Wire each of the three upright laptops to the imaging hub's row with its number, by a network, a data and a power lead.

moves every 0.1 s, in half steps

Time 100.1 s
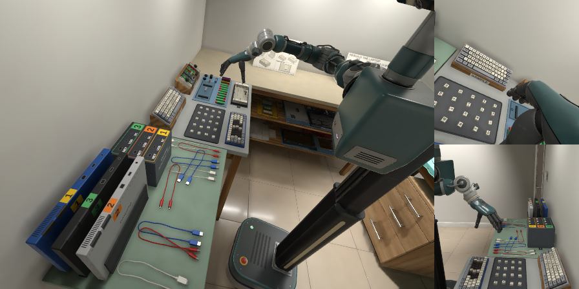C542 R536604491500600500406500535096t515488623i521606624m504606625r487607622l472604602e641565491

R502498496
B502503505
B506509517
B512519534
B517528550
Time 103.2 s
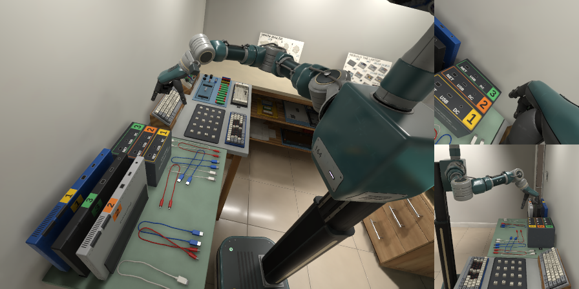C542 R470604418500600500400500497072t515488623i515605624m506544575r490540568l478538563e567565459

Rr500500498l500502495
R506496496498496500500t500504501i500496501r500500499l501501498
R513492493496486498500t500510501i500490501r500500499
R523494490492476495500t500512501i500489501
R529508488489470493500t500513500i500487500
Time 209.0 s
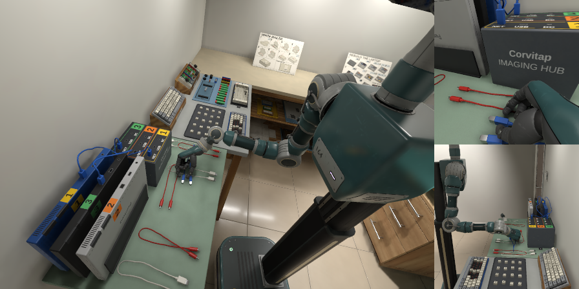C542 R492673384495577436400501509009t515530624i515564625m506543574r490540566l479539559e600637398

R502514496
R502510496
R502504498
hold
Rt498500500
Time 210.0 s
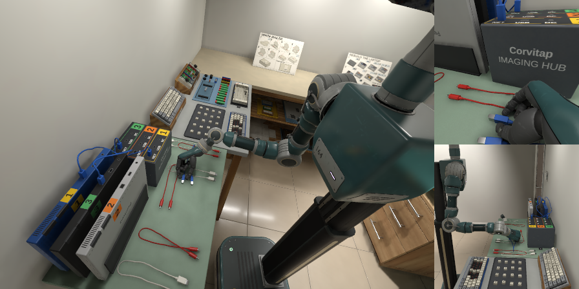C542 R492674384495577436400500509004t516533625i516561626m506543574r490540566l479539559e600637398

Rt499506500
Rt499505500i501493500
R504502498t500503499i501495499
Rt500507497i502492497m500500499r500500499
R502500498t500512495i502486494m500500497r500500497l500501498
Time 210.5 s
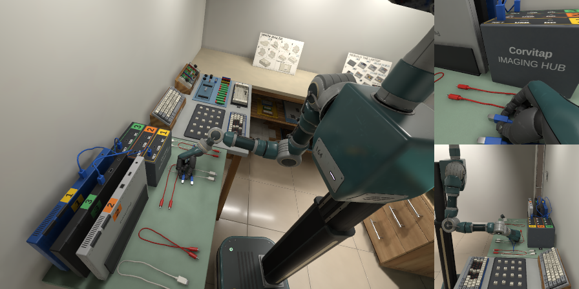C542 R492674384495577436400501509000t516536625i516557626m506543574r490540565l479539559e600637398

R502498498t501519493i503481492l501500497
R502496498t500517494i502484494m500500497r500500497l501500497
R502496498t500511496i502490496m500500497r500500497l501501498
Rt500509497i501492497m500500497r500500497l501500498
Rm500500497r500500497l500500498
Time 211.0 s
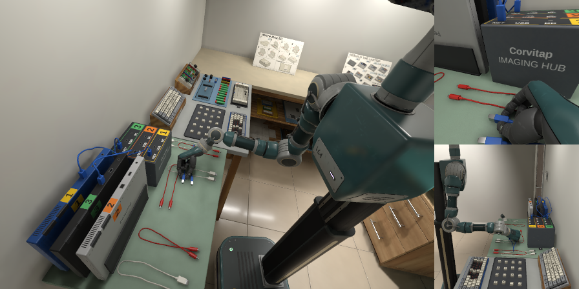C542 R492674384495577436400501509000t515536624i516557626m506544569r490540561l479540555e600636398

Rm500500497l500500498
Ri501490497m500500497r500501497l500500498
hold
R502490500i502490497m500500497l500501499
R502474502
R502456506m500501498r500501499l500501499
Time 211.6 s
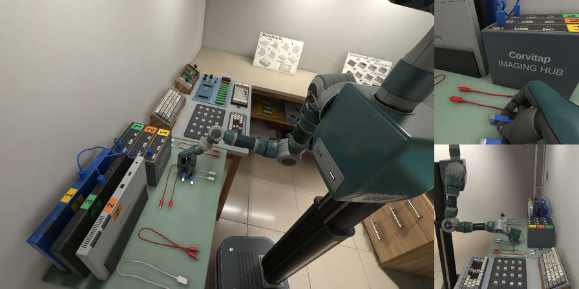C542 R492670384495577436400501509000t515536624i516557626m506544564r490541557l479540552e600636399

R505442510502498502500
R507428515502496502500
R510414521502494504500r499501499l500501499
R512404525502494504500i501489496
R514398529504492504500i501490497r500502499
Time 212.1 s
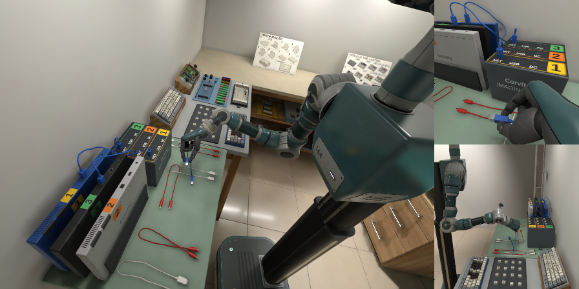C542 R494649390495579438400498505000t515536624i516557626m506545563r490542556l478542551e600634407

R515396531508490503500t501511497i502488496e482480552
R515396531508488503500t501513496i502487495m500500499r500501500
R514398529510488503500t501515495i502485494
R517398531512486503500t501516494i503483493
R516396529516486503500t501518493i503482493
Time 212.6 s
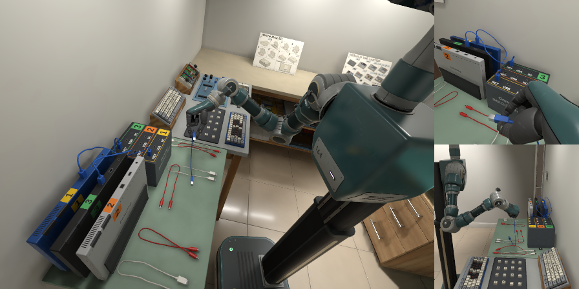C542 R498622399499584446400495494000t515536624i516557626m506545563r490543556l478542551e594627422

R516396527518484501500t502519493i504481492
R514394523520484500500e449446566
R512394521522486502500i502481492e445440565
R512392519524486502500e445428567
R511392515526486502500t507517494i496482492
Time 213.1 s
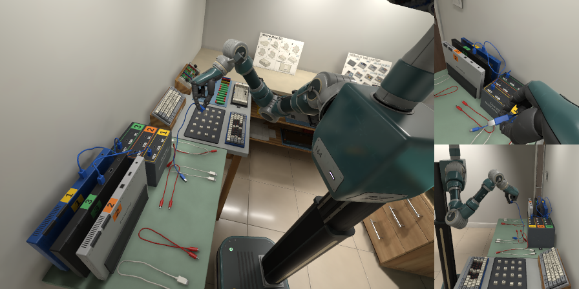C542 R501595406504594465402496480000t511538624i521556626m506545562r490543556l478542551e581611440

R511392513526486504500
R509392511526486504500t510518494e474374572
R507392507526486504500e488356571
R506390505527488506500
R506404504523490506500t509518493
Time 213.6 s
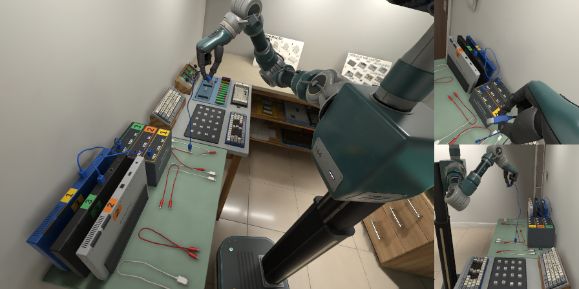C542 R503567410503599489405499468000t514538624i522556626m506545562r490543556l478542551e574578458

R504426502516494505500t509513495i497486494
R502444500510496503500t509515494i497484493
R502448502508496503500t505509497i497491496e569364510
R502446500508498503500t500510497e570354496
R502446496506498502500t497512496i501489496e543388486
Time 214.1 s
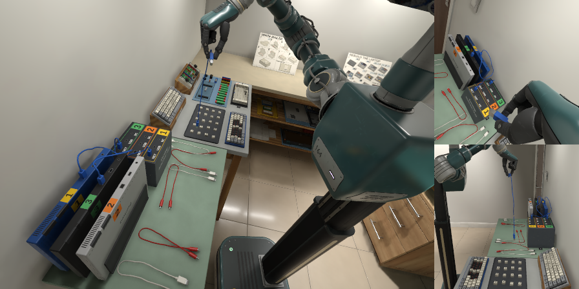C542 R504552412500600499406500465000t519536624i516557625m506545562r490543556l478542551e588541461

R498464494502498502500t498510497i501490497
Rt499509497i501492497
hold
Ri501491497
Rt499509497
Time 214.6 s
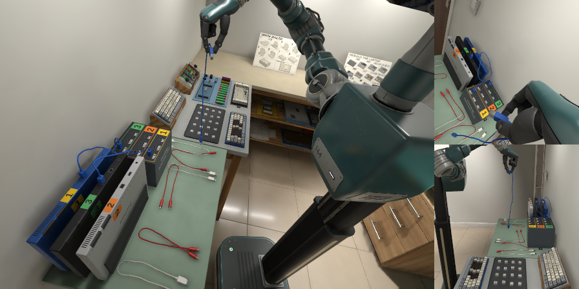C542 R503549412500600499407500464000t518536624i516558626m506545562r490543556l478542551e589535460

hold
R504498494
R504498494
hold
hold
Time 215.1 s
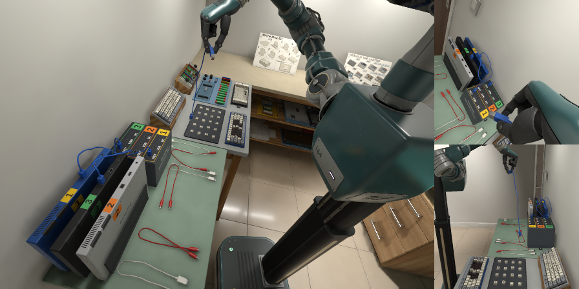C542 R504549411500600499407500464000t516537624i516558626m506545562r490543556l478542551e589534460

hold
hold
hold
hold
hold
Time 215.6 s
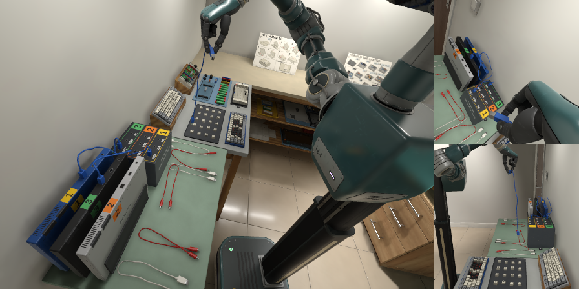C542 R504549411500600500407500464000t516537624i516558626m506545562r490543556l478542551e589534460

Rt499508498i502490497
hold
hold
hold
hold
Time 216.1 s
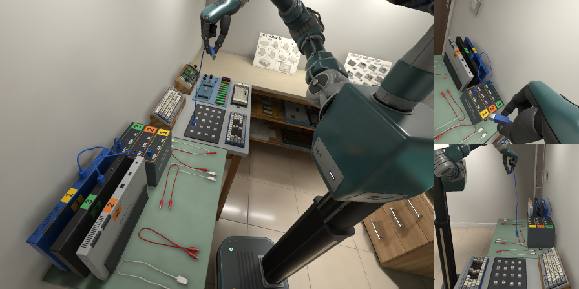C542 R504549411500600500407500464000t515536625i516557626m506545562r490543556l478542551e589534460

hold
hold
hold
hold
Rt501510497
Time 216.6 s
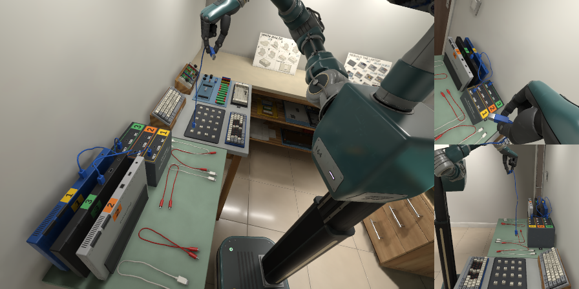C542 R504549411500600500407500464000t515536625i516557626m506545562r490543556l478542551e589534460

hold
hold
hold
hold
hold
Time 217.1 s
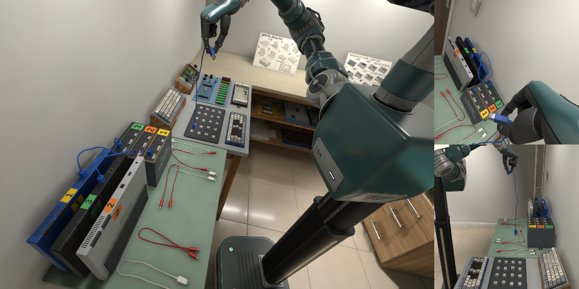C542 R504549411500600500407500464000t515536625i516557626m506545562r490543556l478542551e589534460

hold
hold
hold
hold
hold
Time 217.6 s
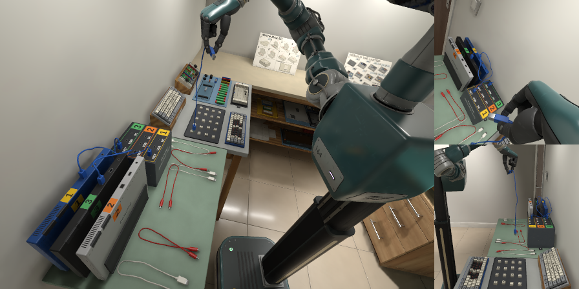C542 R504549411500600500407500464000t515536625i516557626m506545562r490543556l478542551e589534460

hold
hold
hold
hold
hold
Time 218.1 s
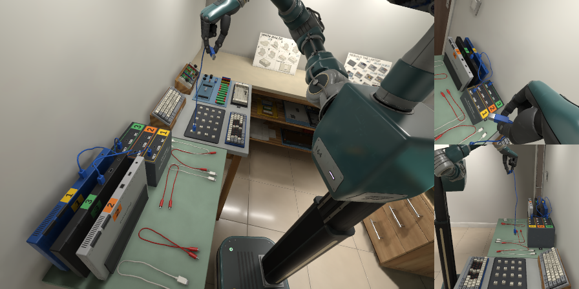C542 R504549411500600500407500464000t515536625i516557626m506545562r490543556l478542551e589534460

hold
hold
hold
hold
hold
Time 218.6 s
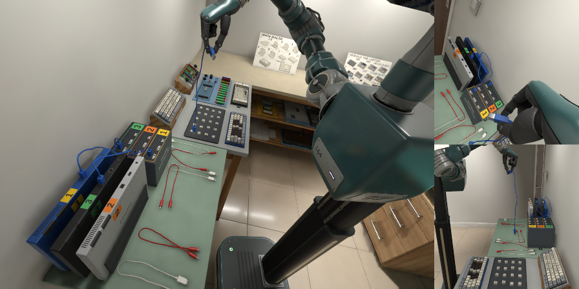C542 R504549411500600500407500464000t515536625i516557626m506545562r490543556l478542551e589534460

hold
Rt502510497i501491497
hold
hold
hold
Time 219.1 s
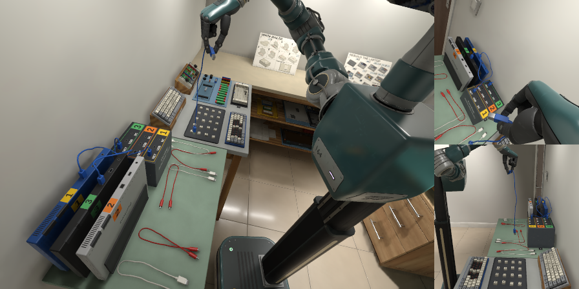C542 R504549411500600500407500464000t515536625i516557626m506545562r490543556l478542551e589534460

hold
hold
hold
R502500496
R499512492494502502500
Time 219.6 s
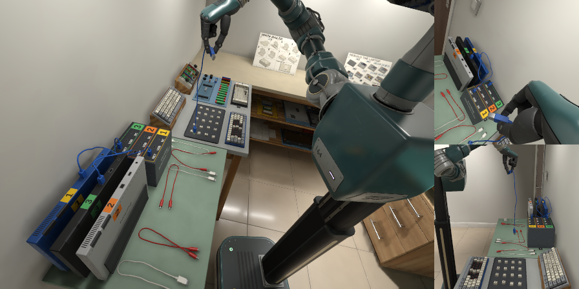C542 R504549411500600499407499464000t515536625i516557626m506545562r490543556l478542551e589534460

R497524484489502507500e467592515
R493532483485500509500e437652511
R489536489483500511500e421678494
R485544491481504516500t502511496e436682475
R481558488480506522500t502513495i502489496
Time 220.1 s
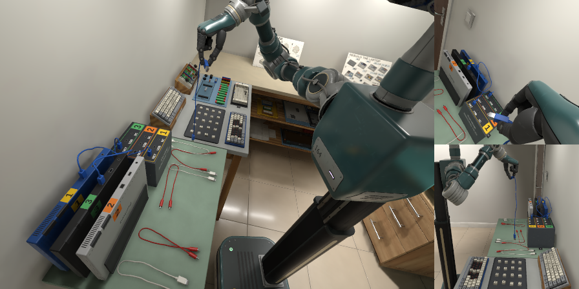C542 R500560408488598484407483468000t516537624i516558626m506545562r490543556l478542551e576569460

R477568484480506526500t502514495i502487495
R470574478484508529500
R464576471491510533500t501509497i501491497
R459574463499512534500
R456568455507516532500i501490497
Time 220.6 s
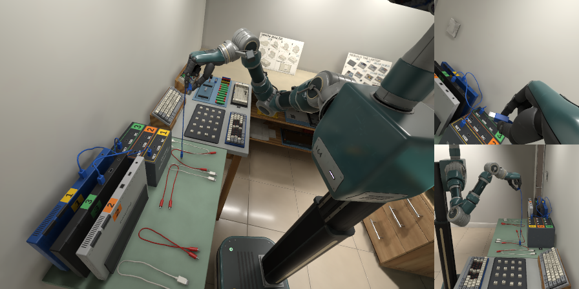C542 R489579401460589477413456478000t516537624i516558626m506545562r490543556l478542551e577606444

R454560450512520527500t501512496i501488496
R455554443518524523500t501514495i502486495e493556444
R457546439522524518500t502516494i503484494e473550440
R457538437523526514500t502517494i503483494
R459534435525526510500t502515495i503484494
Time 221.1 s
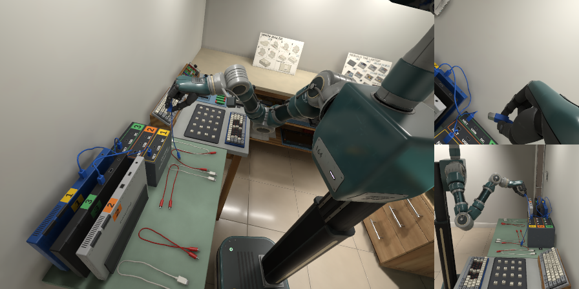C542 R476592387444583503418445487000t515537624i516557626m506545562r490543556l478542551e573620428

R461528435527526506500t501511497i501489497
R465524435526528500500t501509497i501491497
R466522433526528496500i501490497
R466518431526526494500t501511496i502488495
R468516430527524492500i502489496
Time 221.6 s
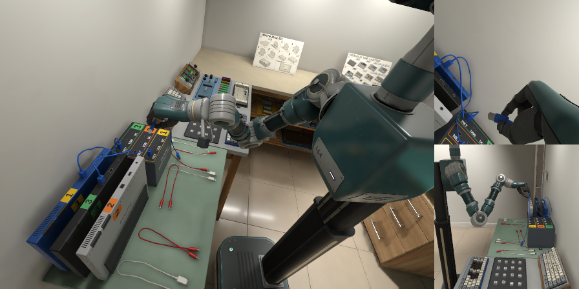C542 R466598371451580534414449495000t515536624i516557626m506545562r490543556l478542551e554626406

R470514430527522488500t501509497i502491497
R472512430525520484500
R474510428525520482500i501491497
R474510428522520480500
R476510428522518476500t501510497i501490497e443460416
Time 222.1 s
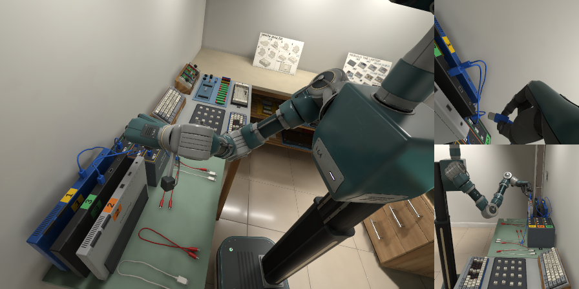C542 R459602353472576559407464502000t515536624i516558626m506545562r490543556l478542551e537621382

R478508428520516474500t501512496i502488496e447454418
R480508427518512472500t501510497i502490497e448446426
R480508429516512471500t501512496i502488496e447434436
R483506435514510471500t501514496i502486495
R483506441510510473500t501516495i502484494
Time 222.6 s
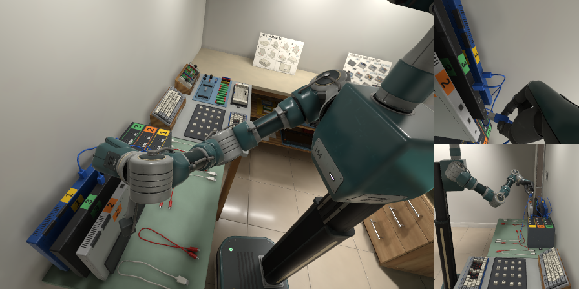C542 R455604336499569572401489510000t515537624i516558626m506545562r490543556l478542551e523606363

R486510451506506475500t502517494i503482493
R487508465503504484500t502515494i503484494
R493506485501502492500t501514495i502485495
Rt501512496i502487495
Rt501508498i502490497
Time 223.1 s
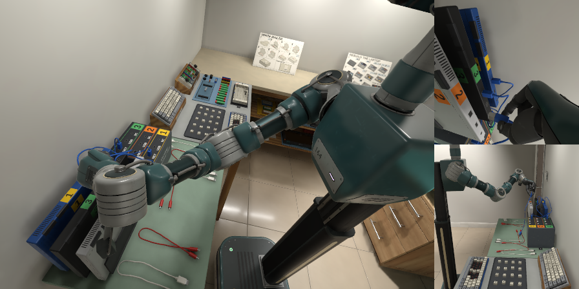C542 R452605330509567574401499513000t515537624i516558626m506545562r490543556l478542551e521599353

hold
Rt501509497
Ri501491497
R502498502
R502498504
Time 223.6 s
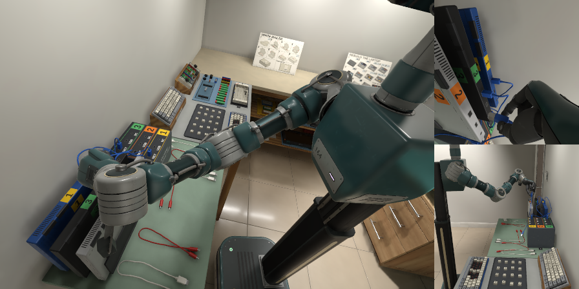C542 R452605330509567574401499512000t515536624i516558626m506545562r490543556l478542551e521599353

hold
hold
hold
hold
R504516498512498499500e496496504
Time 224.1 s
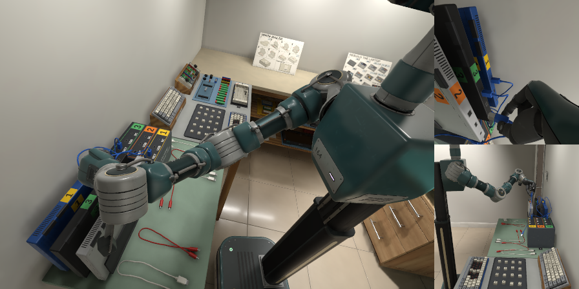C542 R452605331509567574401499512000t515536624i516558626m506545562r490543556l478542551e521599353

R506532498524498498500e496496504
R504536500528498500500e498496500
R504530498524498500500t500509497e498494496
R504526498516500499500e498494498
R504522500e496496498
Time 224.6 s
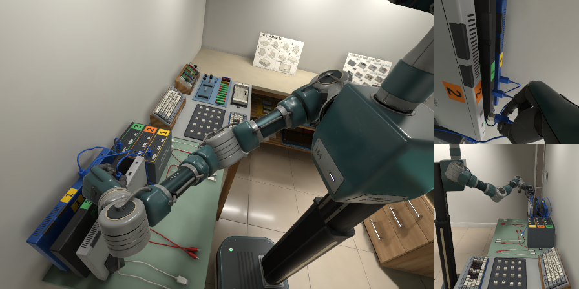C542 R453613331508550586401498511000t515536624i516558626m506545562r490543556l478542551e521598354

R502514500502500500500e496494502
R502508500e496494502
R502504500
hold
hold
R504500500
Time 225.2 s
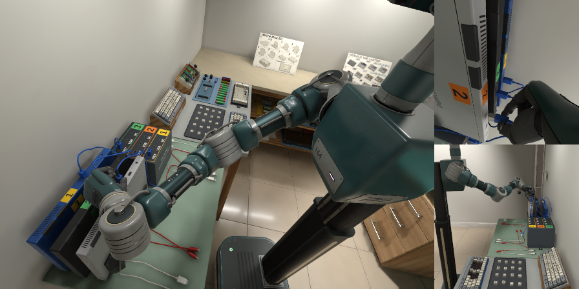C542 R453615331508550586401498511000t515536624i516558626m506545562r490543556l478542551e520597354

R506502500
R506504500
R504504500
R502506500e496494500
R502506500e494492500
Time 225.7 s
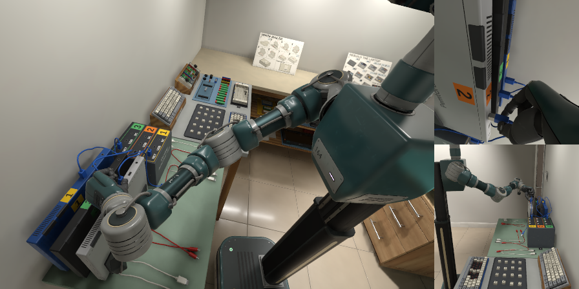C542 R453616331508550586401498511000t514536624i516558626m506545562r490543556l478542551e520598355

R502506500e496494500
R502508500e498496500
hold
R504504500t503510497i502488496
Rt503512496i502486495
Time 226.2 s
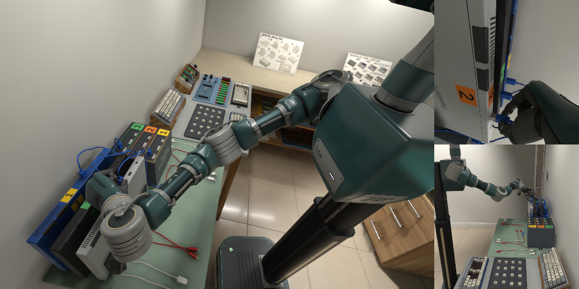C542 R453617331508550586401497511000t514537624i516558626m506545562r490543556l478542551e519597355

Rt504514495i503484494
Rt503516494i503483493
R504502500498500500500t503517494i503481493
R504500502486502503500t503515495i503483494
R504498504472504506500t504514495i503484494
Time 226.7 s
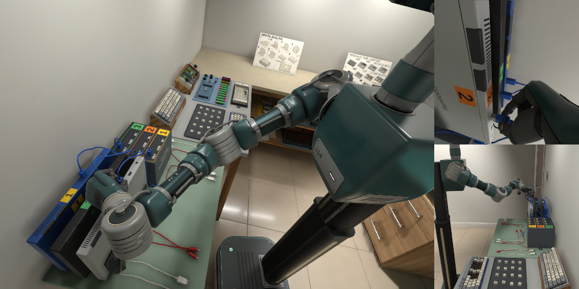C542 R453617331508555583401496512000t514538624i516558626m506545562r490543556l478542551e519597356

R504496506465504509500t504513496i503485495e495508533
R504498506465504509500t503512496e491504539
R504498506465504509500i502486495e491502541
R504496504464504507500e493500541
R504496504464504507500t503511496e497504540
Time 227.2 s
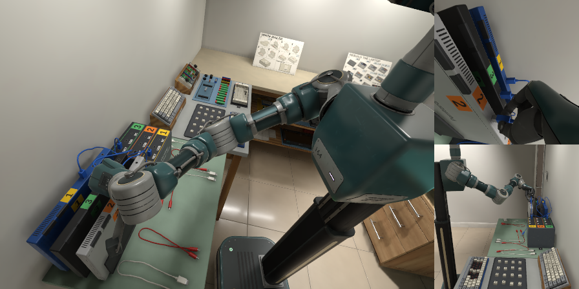C542 R453617331505579561402493517000t514537624i516558626m506545562r490543556l478542551e518599366

R504496504466504507500i502487495
R504498502478502506500t502508498i501490497
Rt501505499i500494498m500500501r500499501l500500501
Ri500493498m500500502l501499502
Rm500500503r500499502
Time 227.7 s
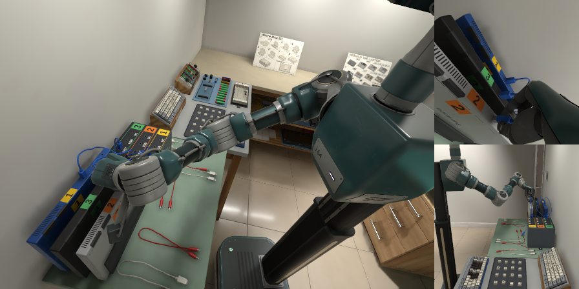C542 R454617331503586550402492519000t515536624i516558626m507545563r490543557l478541552e519601370

Rt502507498i501491497
Rt502509498i502490497m500500501
Rt502510497i502489496m500500499r500501499l500501499
Rt502511496i502488496m500500498r500501498
Rt502512496i502487496
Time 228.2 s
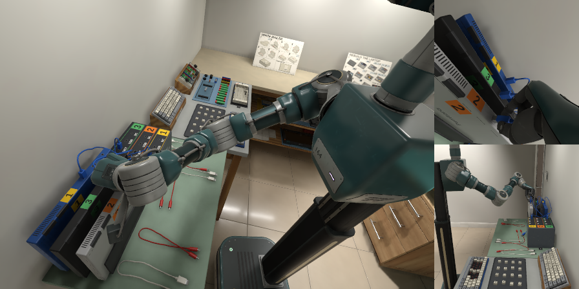C542 R453617331503586550402492519000t515537624i516558626m507545564r490543557l478542552e519601370

Rt502509497i502490497l500500499
Rt502507498i501492497
Rt502510497i502488496m500500501r500500501l500500501
R502504500500496496500t503519493i503480492r500499501
R502510502499494492500t503518494i503482493l501500500
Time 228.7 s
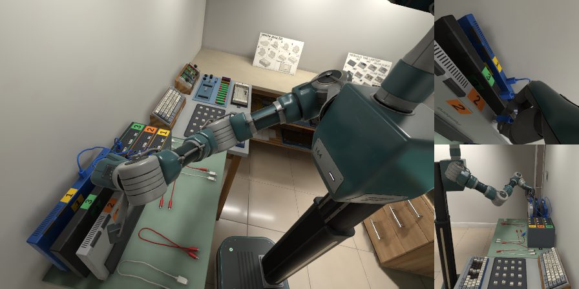C542 R453618331503586550402494517000t515537624i516557626m507545564r490542557l478542552e519601370

R502514502500500494500t503521492i504479491m500500499r500500499
R504518500500508498500t504523490i505476489l500500499
R508520501500506504500t504526488i505472487
R512522505501502508500t505529486i506470484
R512522505503496512500t506531485i507466482
